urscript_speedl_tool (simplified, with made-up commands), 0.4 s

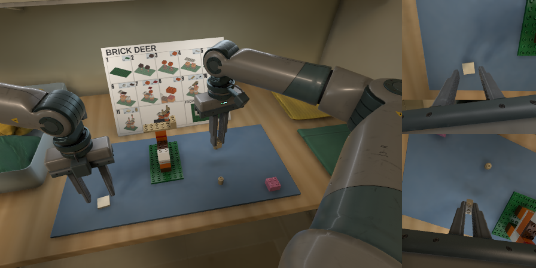R 46 505 533, 0 100 0, -92 0 -39, 15. L -266 531 362, 0 100 0, 94 0 34, 47. Camera 585, 0 67 74, 100 1 0

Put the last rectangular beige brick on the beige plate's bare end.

right: speedl(in_tool([-0.055, 0.129, -0.198, 0.01, 0.01, 0.17]), a=5)
right: rq_move(255)
left: speedl(in_tool([0.000, 0.000, 0.000, 0.00, 0.00, 0.00]), a=5)
left: rq_move(160)
